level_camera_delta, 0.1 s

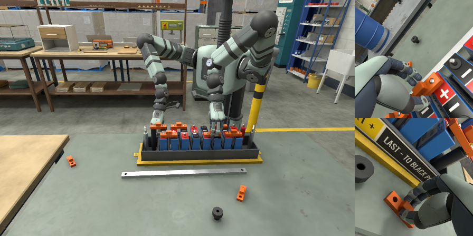R -80 547 850, -1 100 0, -22 0 -97, 10, tips 13 26 104, 20 49 105, 5 48 105, -8 34 55. L 150 431 699, -1 100 1, -8 -1 100, 28, tips 12 -19 105, 20 -59 106, 5 -60 105, -9 -34 54. Base. Camera 572, 1 47 88, 100 -2 0

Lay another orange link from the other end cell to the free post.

R499500500500500500490t502518494i499493497m500491496r500500498 L499499500500500500499t500500499i500500500m500500500r500500501 B500500500
